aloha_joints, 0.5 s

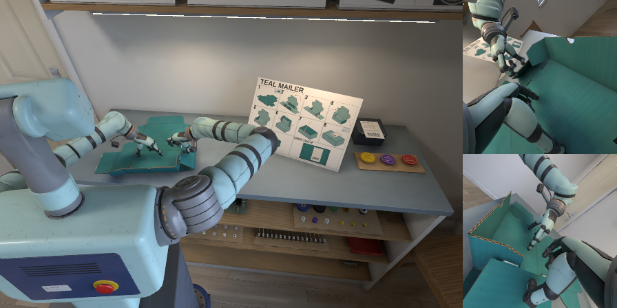R joints 70 55 -79 89 115 -31 -25, 537 -110 48, 8 18 -98, 43 88 20, 30, tips 13 10 91, 13 70 91, 5 37 62. L joints 62 19 -42 54 107 -83 -37, 555 19 11, 0 -1 -100, 1 100 -1, 61, tips 13 11 102, 13 -87 104, 5 -37 63. Torso joints 278. Base. Camera -272 -305 820, 71 -3 -71, -5 -100 -1
[1.090, 0.338, -0.740, 0.942, 1.871, -1.456, -0.649, 0.75, 0.013, 0.011, 0.102, 0.013, -0.087, 0.104, 0.005, -0.037, 0.063, 1.228, 0.968, -1.385, 1.559, 2.012, -0.540, -0.432, 0.38, 0.013, 0.010, 0.091, 0.013, 0.070, 0.091, 0.005, 0.037, 0.062, 0.278, 0.000, 0.000, 0.000]

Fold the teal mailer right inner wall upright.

[1.082, 0.329, -0.744, 0.921, 1.860, -1.446, -0.666, 0.56, 0.016, 0.003, 0.104, 0.013, -0.074, 0.107, 0.005, -0.036, 0.062, 1.195, 0.973, -1.288, 1.519, 2.168, -0.719, -0.583, 0.38, 0.013, 0.009, 0.090, 0.013, 0.070, 0.091, 0.005, 0.036, 0.062, 0.278, 0.000, 0.000, 0.000]
